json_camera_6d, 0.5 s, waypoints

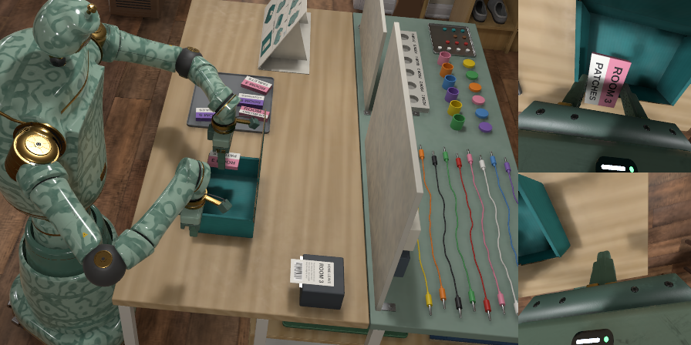R -169 152 1683, -6 70 72, -8 71 -70, 0. L -104 -44 1909, -5 69 72, -13 71 -69, 57. Base. Camera 1476, 6 -69 -72
{"right": {"position": [-0.169, 0.152, 1.683], "rotation": [0.995, 0.096, -0.016, -0.080, 0.712, -0.698], "gripper": 0.000}, "left": {"position": [-0.104, -0.044, 1.909], "rotation": [0.991, 0.125, -0.051, -0.126, 0.712, -0.691], "gripper": 0.057}, "base": [0.000, 0.000, 0.000]}

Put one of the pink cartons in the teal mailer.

{"right": {"position": [-0.169, 0.153, 1.683], "rotation": [0.995, 0.096, -0.016, -0.080, 0.712, -0.697], "gripper": 0.000}, "left": {"position": [-0.081, 0.041, 1.843], "rotation": [0.995, 0.100, -0.022, -0.087, 0.712, -0.696], "gripper": 0.056}, "base": [0.000, 0.000, 0.000]}
